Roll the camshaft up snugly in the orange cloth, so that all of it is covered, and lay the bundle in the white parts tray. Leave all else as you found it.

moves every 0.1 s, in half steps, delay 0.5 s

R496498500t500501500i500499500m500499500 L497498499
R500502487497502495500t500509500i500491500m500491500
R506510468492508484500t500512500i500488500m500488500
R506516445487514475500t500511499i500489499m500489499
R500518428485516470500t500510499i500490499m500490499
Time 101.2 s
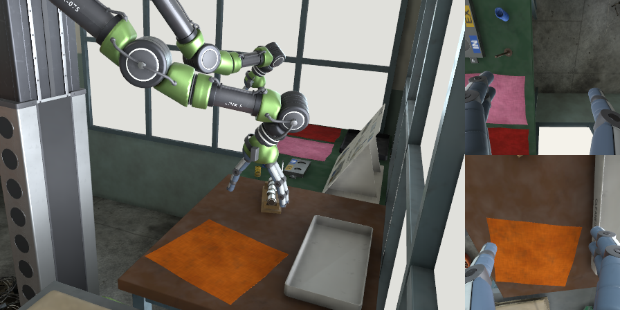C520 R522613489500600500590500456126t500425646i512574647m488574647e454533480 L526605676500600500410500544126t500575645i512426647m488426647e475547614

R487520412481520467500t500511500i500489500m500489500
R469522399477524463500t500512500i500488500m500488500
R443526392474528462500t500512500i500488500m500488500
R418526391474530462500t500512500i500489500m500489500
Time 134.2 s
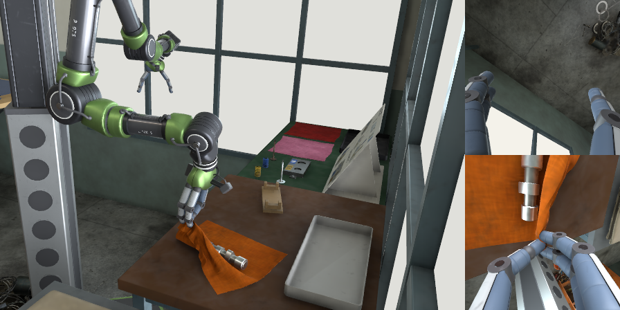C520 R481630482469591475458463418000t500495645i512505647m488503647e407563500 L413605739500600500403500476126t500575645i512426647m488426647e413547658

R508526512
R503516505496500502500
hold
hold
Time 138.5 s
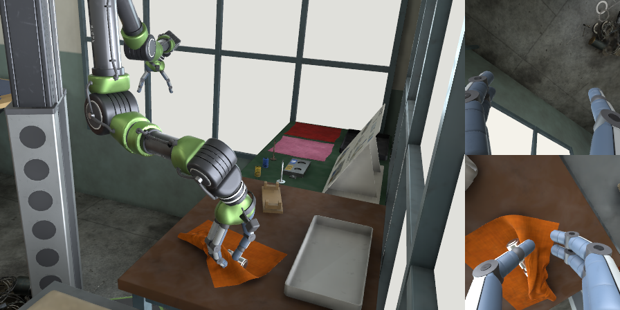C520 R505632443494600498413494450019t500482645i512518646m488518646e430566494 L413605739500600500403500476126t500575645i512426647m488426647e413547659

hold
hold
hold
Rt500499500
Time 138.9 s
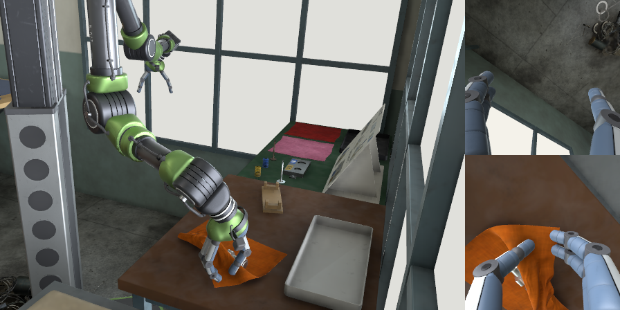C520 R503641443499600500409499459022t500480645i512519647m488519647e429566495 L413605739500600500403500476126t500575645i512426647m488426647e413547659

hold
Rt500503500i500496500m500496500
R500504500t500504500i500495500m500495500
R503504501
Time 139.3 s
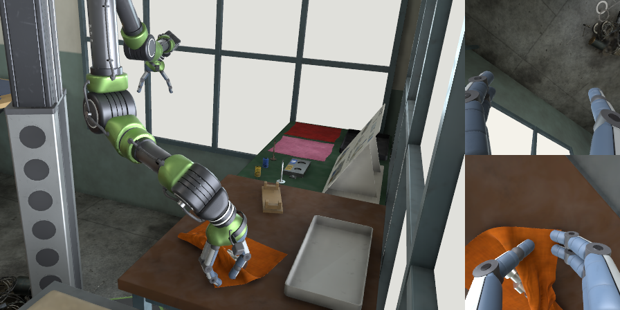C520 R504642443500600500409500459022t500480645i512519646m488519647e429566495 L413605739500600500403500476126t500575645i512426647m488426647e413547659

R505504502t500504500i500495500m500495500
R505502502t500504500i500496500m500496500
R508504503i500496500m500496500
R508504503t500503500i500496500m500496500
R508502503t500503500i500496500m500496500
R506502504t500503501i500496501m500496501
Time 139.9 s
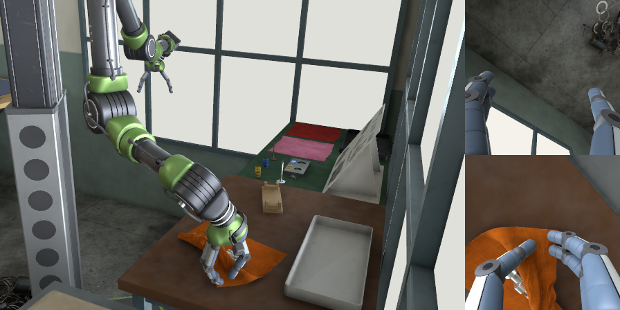C520 R504642443500600500409500459014t500484645i512514646m488515646e429566495 L413605739500600500403500476126t500575645i512426647m488426647e413547659

R505504502t500503501i500496501m500496501
Rt500503501i500496500m500496500
Rt500504500i500495500m500495500
R499504498t500505500i500495500m500495500
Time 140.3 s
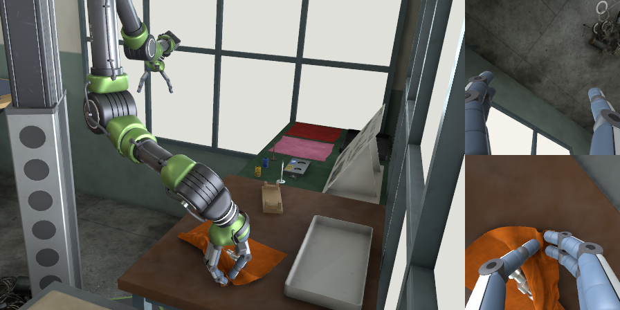C520 R505642443500600500409500459004t500489645i512509646m488509646e430566494 L413605739500600500403500476126t500575645i512426647m488426647e413547659

Rt500503500
Rt500513494i500489495m500489495
Rt500525485i500480489m500479489
Rt500533477i500473483m500473483
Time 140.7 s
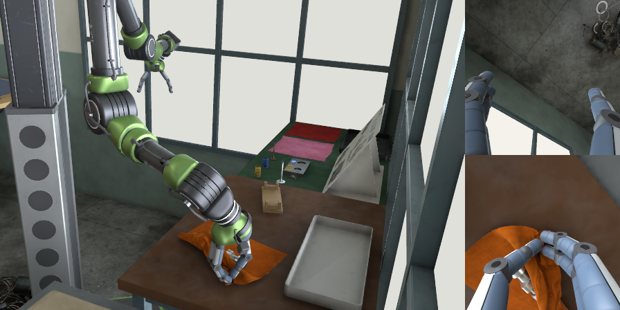C520 R506642444500600500409500459000t500492645i512505647m488505647e430566494 L413605739500600500403500476126t500575645i512426647m488426647e413547659

hold
hold
hold
R504484500496492506500
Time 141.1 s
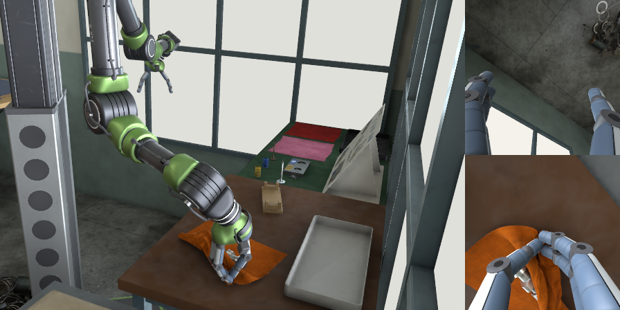C520 R506642444500600500409500459000t500494646i512503647m488503647e430566494 L413605739500600500403500476126t500575645i512426647m488426647e413547659

R513466503492486515500
R524450508487478522500
R534440514485474528500
R541442524483470529500
R548450534481468530500i500475485
R555462542479466529500
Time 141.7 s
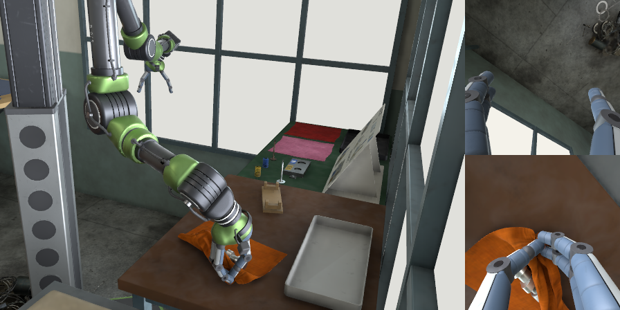C520 R506641444499600500409498458000t500495645i512502646m488503647e430566494 L413605739500600500403500476126t500575645i512426647m488426647e413547659

R557478547477466530500
R557498552475470531500
R554518553473474531500
R545536549474480529500
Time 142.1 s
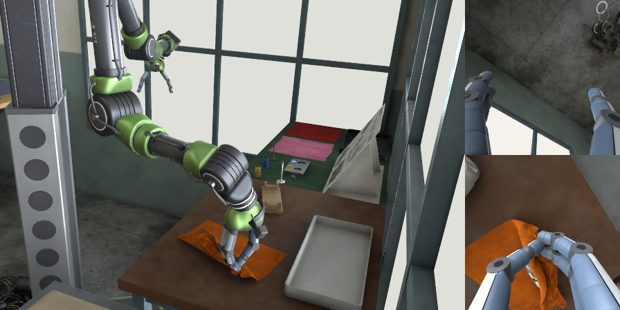C520 R511633446486598490417483447000t500495645i512502646m488503647e435566491 L413605739500600500403500476126t500575645i512426647m488426647e413547659

R536546540476486523500
R527548531482492518500
R518544522486496512500
R512530514
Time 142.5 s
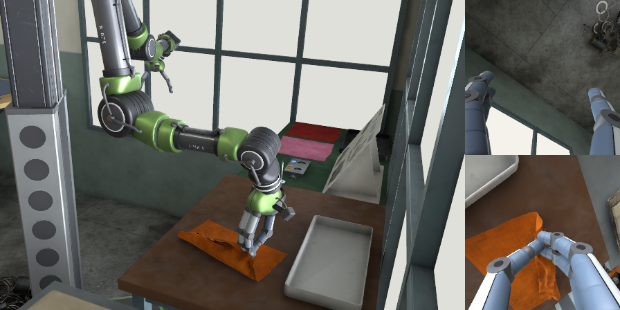C520 R520630453473593475432463437000t500495645i512502646m488503647e445565489 L413605739500600500403500476126t500575645i512426647m488426647e413547659

R505518506
R501508502498500501500
hold
hold
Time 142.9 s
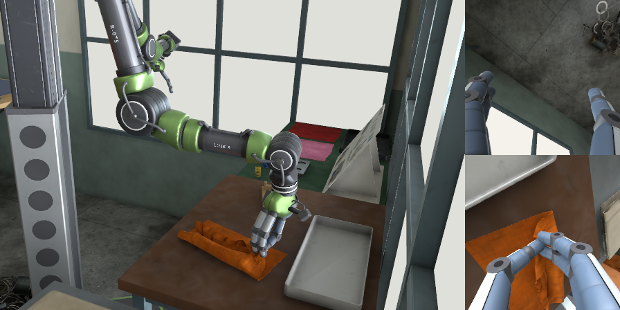C520 R525636459464585461442447438000t500495645i512502646m488503647e454563489 L413605739500600500403500476126t500575645i512426647m488426647e413547659

hold
Rt500530479i500476485m500475485
R500502500t500518488i500488492m500487492
R504502503t500492498i500512499m500511499
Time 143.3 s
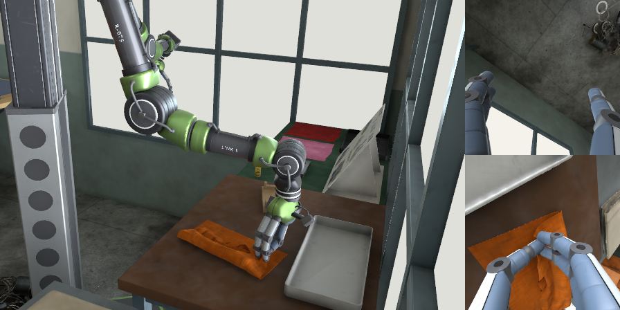C520 R526639460462583459444444439000t500495645i512502646m488503647e455562490 L413605739500600500403500476126t500575645i512426647m488426647e413547659

R505500506t500477501i500529501m500528500
R510498511t500473502i500529502m500529501
R513494516t500477502i500523501m500522501
R514490520i500510500m500510500
R514488520t500488501
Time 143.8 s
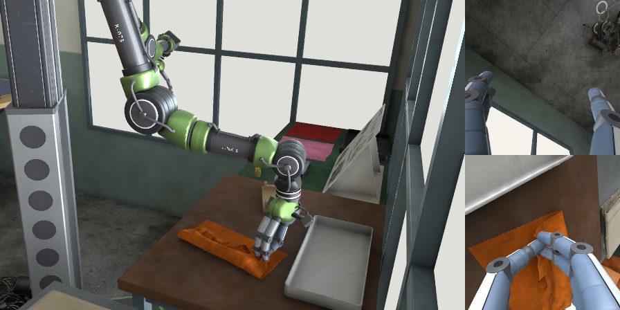C520 R526639461462583459444444439000t500494643i512503645m488504645e456562490 L413605739500600500403500476126t500575645i512426647m488426647e413547659

R511472517496498504500t500489501m500501500
R505452513491496509500t500490501
R496428506483494515500t500494500
R484416499479492520500t500502500
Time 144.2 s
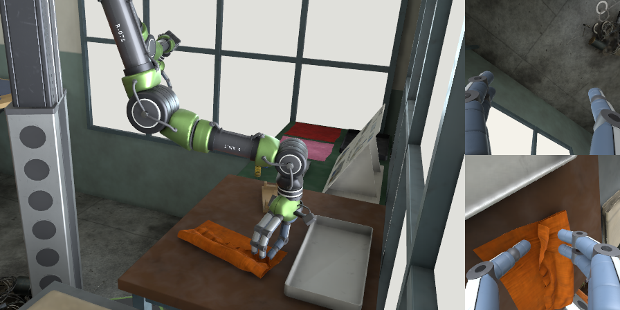C520 R528638463462583459444444439043t500472645i512532647m488532647e457562490 L413605739500600500403500476126t500575645i512426647m488426647e413547659

R461426477471492523500t500505500
R438446453467492528500
R416468432463492530500
R407482417462494531500
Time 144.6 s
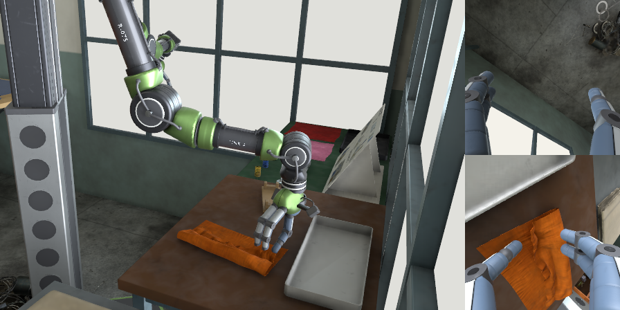C520 R530633465460580455447440441055t500461646i512533647m488533647e458561491 L413605739500600500403500476126t500575645i512426647m488426647e413547659

R399492412462494531500
R402498413462496531500
R423518431470496524500
R448536455480496517500
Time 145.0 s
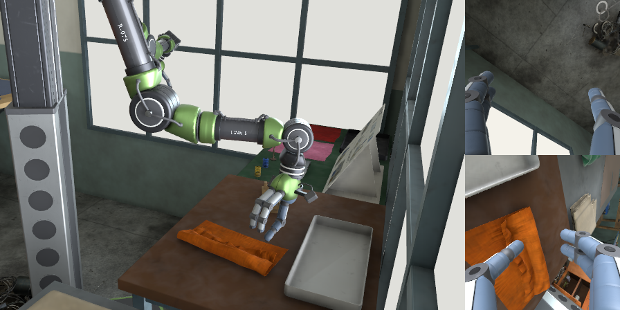C520 R522623460453566441458425449051t500465646i512533647m488533647e456562492 L413605739500600500403500476126t500575645i512426647m488426647e413547659

R473550478489498510500
R489552492
R498538496
hold
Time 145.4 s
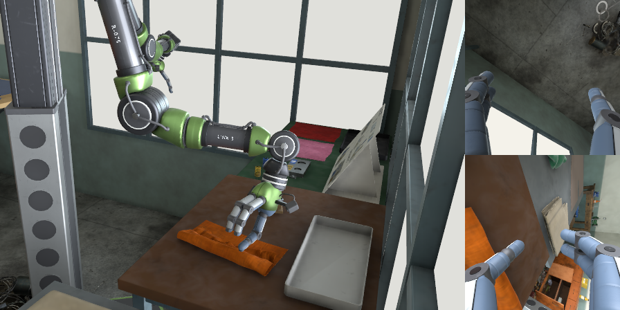C520 R508622447446546429472411464050t500466646i512533647m488533647e449564492 L413605739500600500403500476126t500575645i512426647m488426647e413547659

hold
hold
hold
Rt500497500
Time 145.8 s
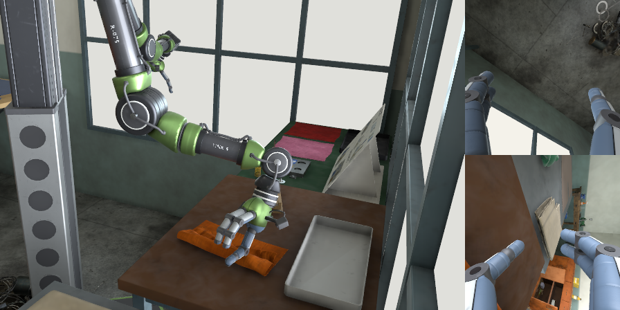C520 R505629445444539427476408469050t500466646i512533647m488533647e450564492 L413605739500600500403500476126t500575645i512426647m488426647e413547659

R498502501t500497499
R501492502498498501500
R504482503498494501500t500496499
R513482507498488501500
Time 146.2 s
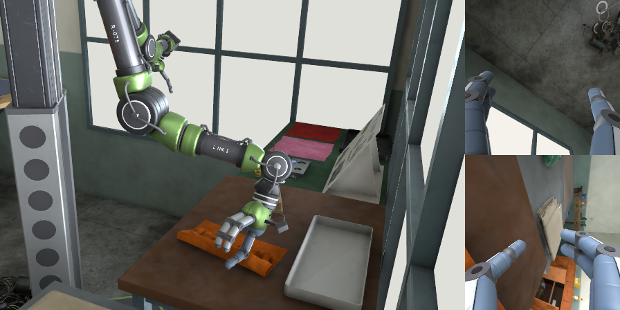C520 R505629445445540427475409468048t500468646i512533647m488533647e450564492 L413605739500600500403500476126t500575645i512426647m488426647e413547659

R522492512498484501500t500498500
R521506510498484501500t500501501
R514518506
R505516502
R500514500
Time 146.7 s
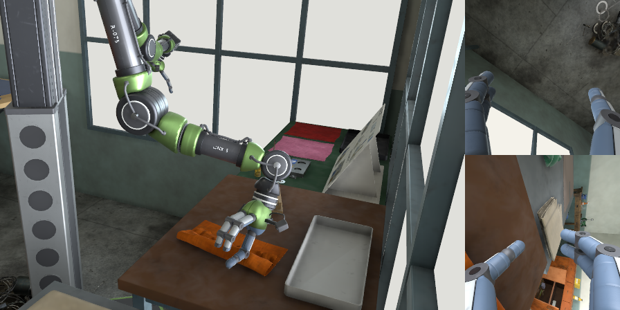C520 R505628445446540426476408468051t500465645i512533647m488533647e449564492 L413605739500600500403500476126t500575645i512426647m488426647e413547659

hold
hold
Rt500496499
Rt500495499
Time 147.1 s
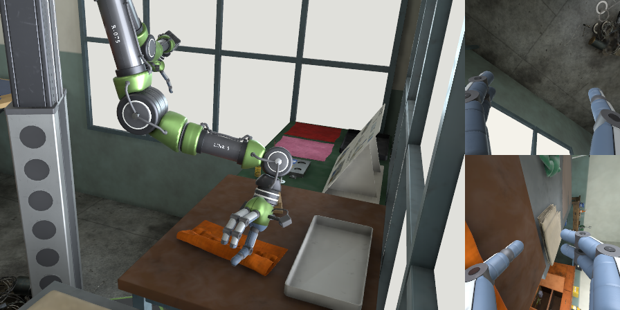C520 R508628447451539422479408467049t500467646i512533647m488533647e450564493 L413605739500600500403500476126t500575645i512426647m488426647e413547659

Rt500493499
R500510500t500492500
R503510505t500491500
R512510519
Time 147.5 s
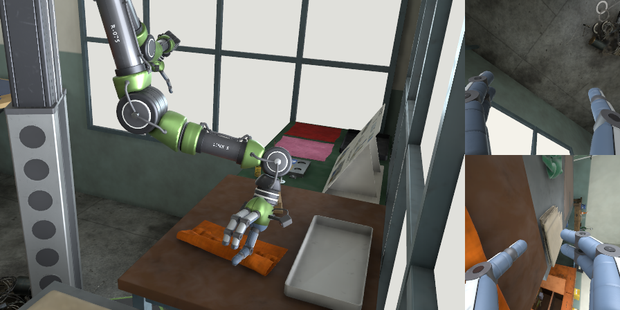C520 R509629447452541422478409465046t500470646i512533647m488533647e450564493 L413605739500600500403500476126t500575645i512426647m488426647e413547658

R519510533t500491500
R527510545
R528506546t500492500
R521490537t500490500
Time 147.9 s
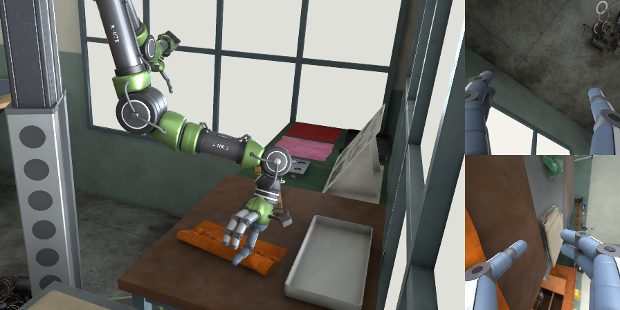C520 R509629447453541422478409465047t500469645i512533647m488533647e450564493 L413605739500600500403500476126t500575645i512426647m488426647e413547658

R505472524
R476464519t500490500
R446464525
R412474538t500503500
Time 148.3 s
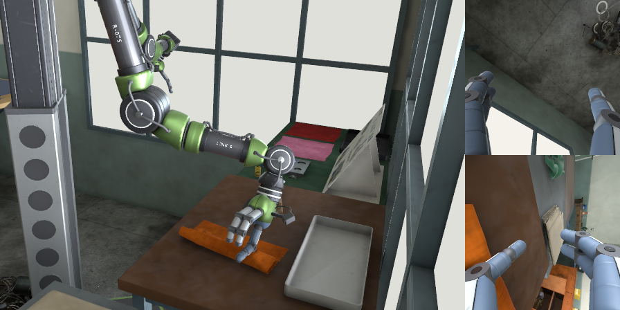C520 R512629452452541422478409465047t500469645i512533647m488533647e454563494 L413605739500600500403500476126t500575645i512426647m488426647e413547658

R388486550t500506501
R376494556t500506501
R376502556t500504500
R392512548
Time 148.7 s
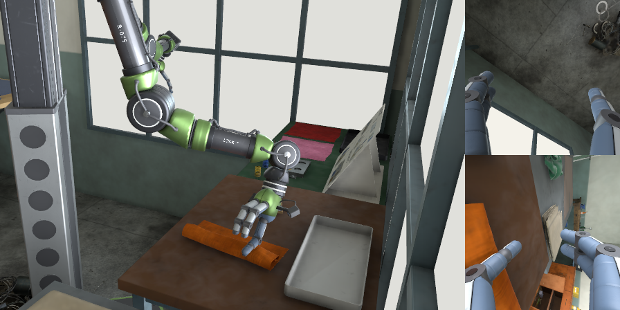C520 R513626457452540422479408466057t500459645i512533647m488533647e451564495 L413605739500600500403500476126t500575645i512426647m488426647e413547658

R413524537
R445536524
R471540513
R487534505
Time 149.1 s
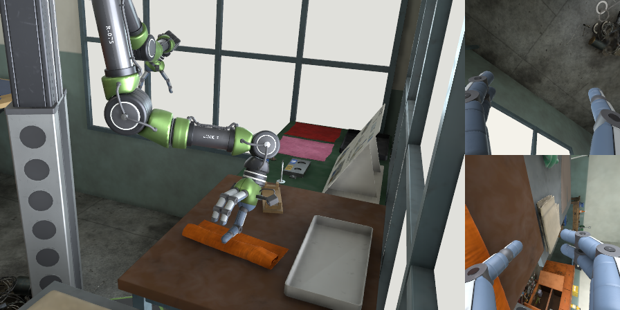C520 R497623464452539422479408467052t500464646i512533647m488533647e434566496 L413605739500600500403500476126t500575645i512426647m488426647e413547659

hold
hold
R496510496t500496500
Rt500494501
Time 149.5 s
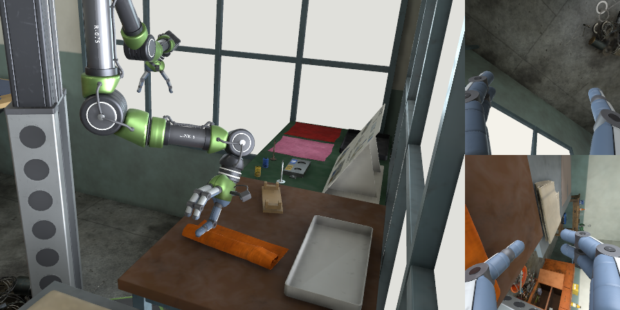C520 R484627470452539421479408467050t500466645i512533647m488533647e425566495 L413605739500600500403500476126t500575645i512426647m488426647e413547658

hold
R496508497t500492500
R498508501t500492500
R503508505t500491500
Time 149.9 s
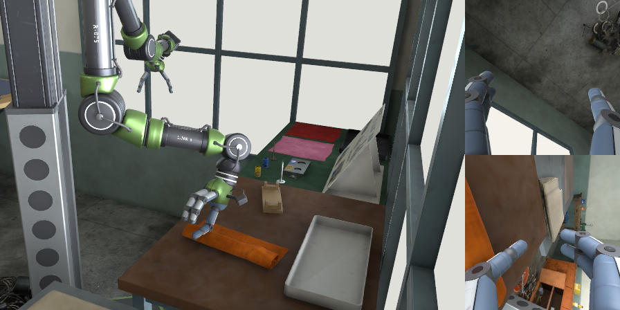C520 R484629471452541422478409466046t500470645i512533647m488533647e425566494 L413605739500600500403500476126t500575645i512426647m488426647e413547658

R509508518
R518508531t500489500
R525508541497500504500
R530508545t500487500
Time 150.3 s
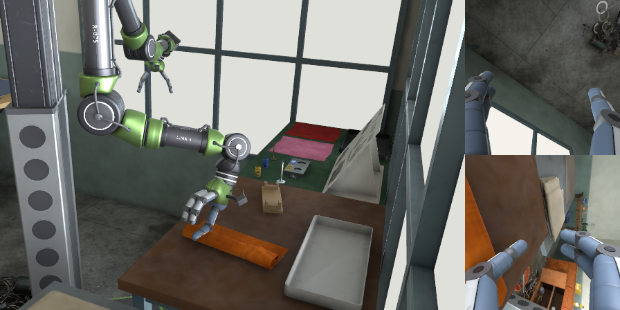C520 R484629471452541423477409465046t500470646i512533647m488533647e425566494 L413605739500600500403500476126t500575645i512426647m488426647e413547658

R531508547t500486500
R530506545t500486500
R521490532t500485501
R513472513
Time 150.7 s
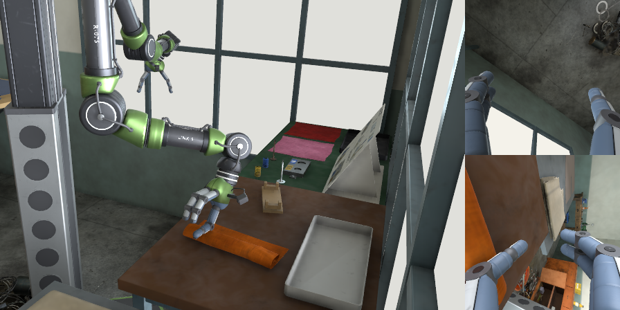C520 R485629474452541422478409466045t500471645i512533647m488533647e428566495 L413605739500600500403500476126t500575645i512426647m488426647e413547658

R515464486t500486501
R524464459
R537474432t500501500
R548488413t500509500
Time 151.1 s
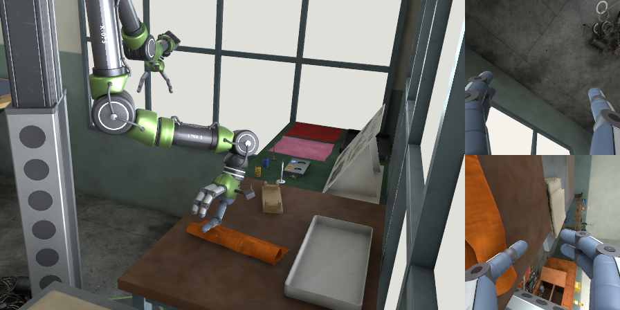C520 R490629482452541422478409466047t500469644i512533647m488533647e434566497 L413605739500600500403500476126t500575645i512426647m488426647e413547658

R545508417t500510500
R539524431t500507500
R525536456t500504500
R512538476
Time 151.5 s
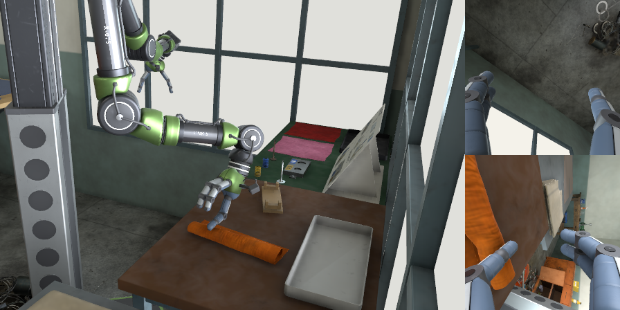C520 R493624480451540422479408466061t500455645i512533647m488533647e435566497 L413605739500600500403500476126t500575645i512426647m488426647e413547658

R504530491
hold
hold
Rt500497500
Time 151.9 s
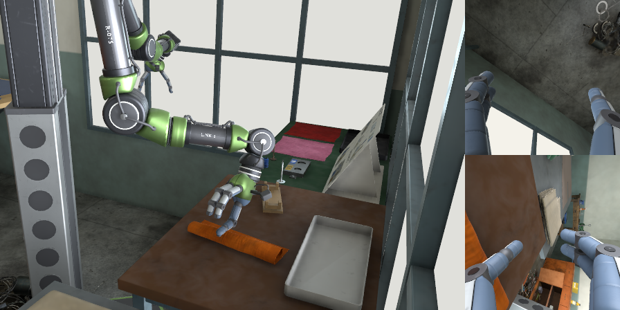C520 R500625468451539422479408467051t500464646i512533647m488533647e441565496 L413605739500600500403500476126t500575645i512426647m488426647e413547658

R496510496t500495500
Rt500494500
Rt500493500
hold
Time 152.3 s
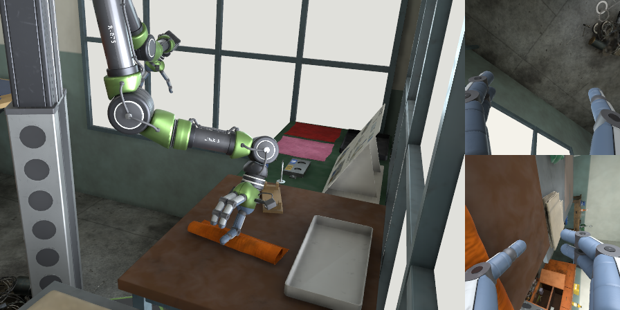C520 R501629467452541422478409466047t500469646i512533647m488533647e442565496 L413605739500600500403500476126t500575645i512426647m488426647e413547658

R497510499t500492500
R500510504
R507510514t500491499
R514510527t500490499
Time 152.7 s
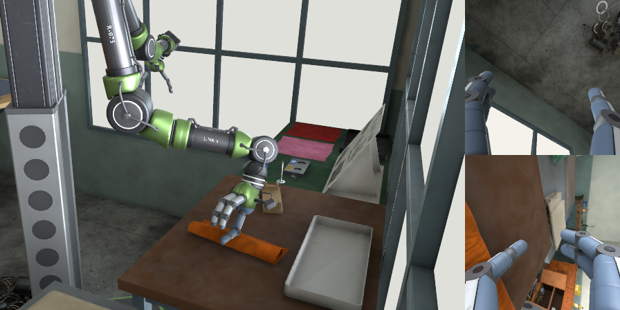C520 R501629467452542423478409465046t500470646i512533647m488533647e442565496 L413605739500600500403500476126t500575645i512426647m488426647e413547658

R519510533
R521510537t500489500
R522510538t500487501
R521506537
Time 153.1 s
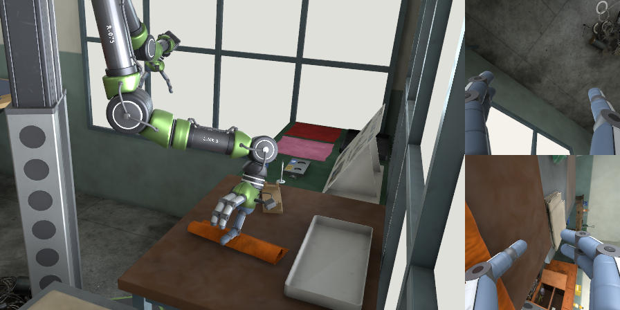C520 R501629467452542423477409465047t500469645i512533647m488533647e442565496 L413605739500600500403500476126t500575645i512426647m488426647e413547658

R516492528t500486502
R511474512t500486501
R514466488t500487501
R526464467
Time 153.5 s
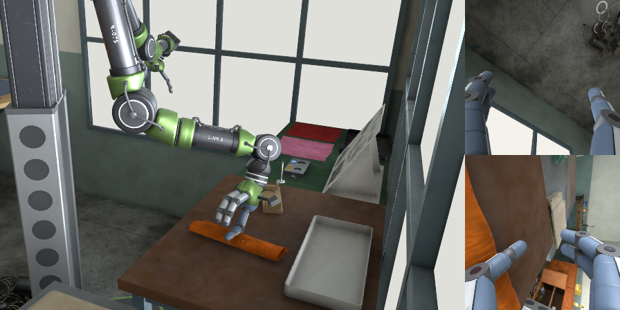C520 R504629473452542423478409465046t500470644i512533647m488533647e446564498 L413605739500600500403500476126t500575645i512426647m488426647e413547658

R543472443t500503500
R555486427t500509500
R554506430t500509500
R545524443
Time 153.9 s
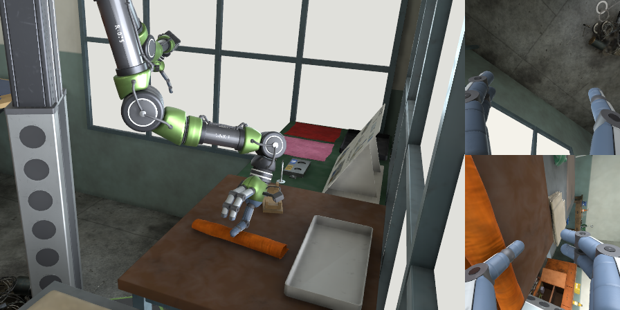C520 R507627477452541422479409465056t500460645i512533647m488533647e449564499 L413605739500600500403500476126t500575645i512426647m488426647e413547658

R529536465
R515540481
R504530491t500501500
hold
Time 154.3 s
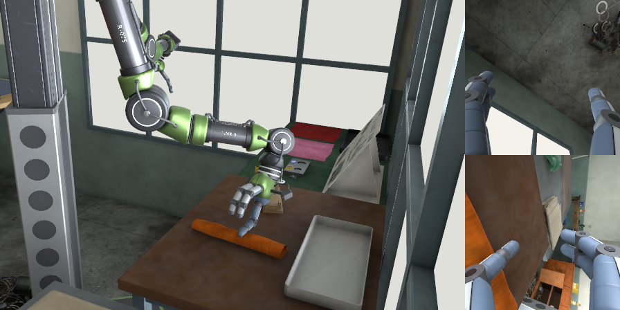C520 R514623469451540422479408467054t500462646i512533647m488533647e455562497 L413605739500600500403500476126t500575645i512426647m488426647e413547658

R496512497
hold
Rt500497500
Rt500496500
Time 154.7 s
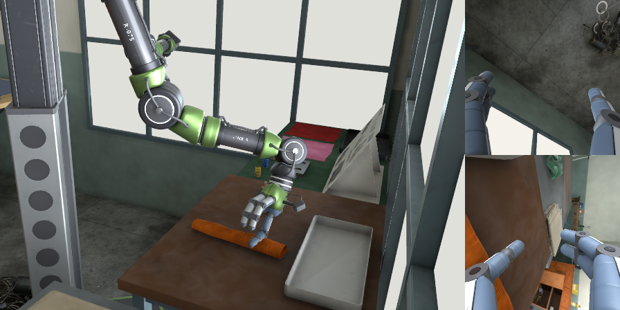C520 R519628463451539422479408467050t500466646i512533647m488533647e461560497 L413605739500600500403500476126t500575645i512426647m488426647e413547658

Rt500495500
R497508499t500494499
R500510504
R506510517t500493499
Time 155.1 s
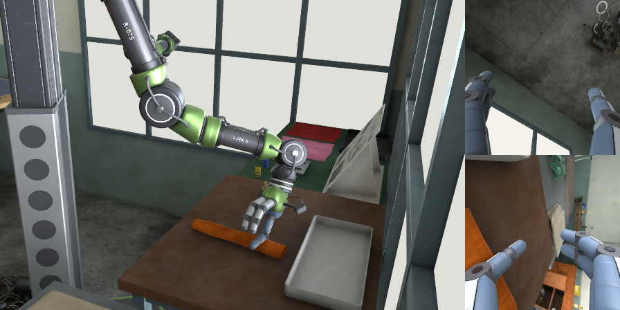C520 R519629464452541423478409465047t500469646i512533647m488533647e461560497 L413605739500600500403500476126t500575645i512426647m488426647e413547658

R514510527t500491500
R520510535
R523510540t500490501
R524508544t500488501
